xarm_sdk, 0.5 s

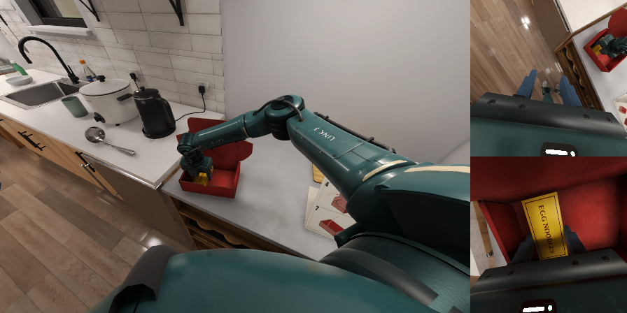R 547 -76 913, 15 -10 -98, -55 -83 0, 57. L 343 243 1265, 35 -1 -94, 0 -100 1, 46. Base. Head -24 44. Camera 105 -33 1435, 66 -29 -69, -41 -91 0
right.set_servo_cartesian([546.8, -76.2, 912.9, -179.9, -10.7, -33.7])
right.set_gripper_position(439)
left.set_servo_cartesian([343.2, 242.9, 1264.8, 179.2, -20.4, 0.2])
left.set_gripper_position(359)
base.move(0.0, 0.0, 0.0)
head.move(-23.9, 43.9)

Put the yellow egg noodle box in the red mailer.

right.set_servo_cartesian([548.3, -77.1, 909.9, -179.8, -10.8, -34.2])
right.set_gripper_position(516)
left.set_servo_cartesian([343.0, 242.9, 1264.7, 179.1, -20.4, 0.2])
base.move(0.0, 0.1, 0.0)
